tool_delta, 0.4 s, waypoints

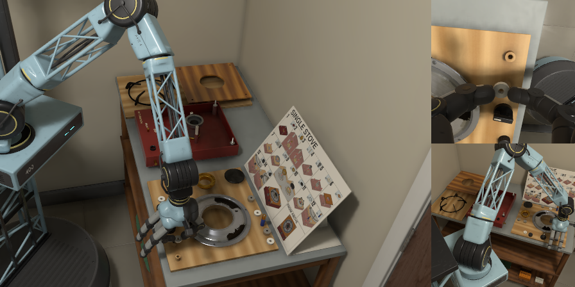R -22 1191 922, 0 100 0, -95 0 -32, 16, tips 0 -23 158, 30 110 167, 0 16 161, -30 110 167. Base. Camera 1247, 5 65 75, 100 -8 0

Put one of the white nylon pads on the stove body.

R340494479500499478485t500502499i500501500m500497498r500500500 B500500500
